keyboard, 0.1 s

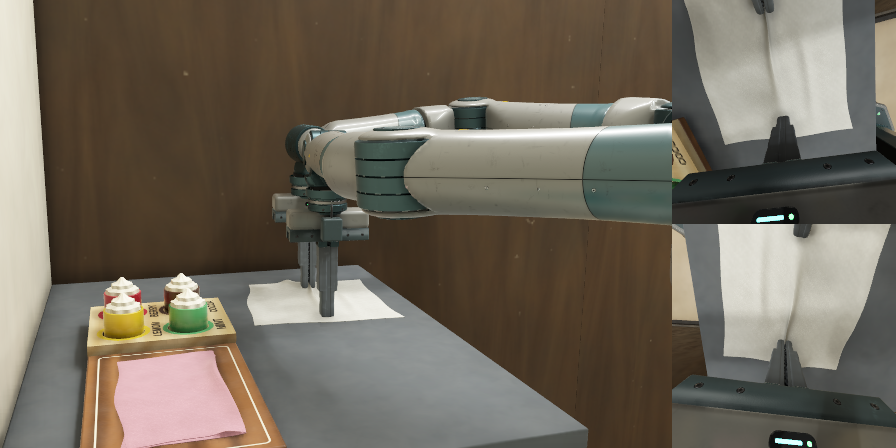R -51 355 1324, 0 100 0, -98 0 -20, 2. L -12 354 1149, 0 100 0, 98 0 20, 0. Base. Camera 368, 0 18 98, 100 -1 0

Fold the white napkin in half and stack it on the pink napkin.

L> r3 z6
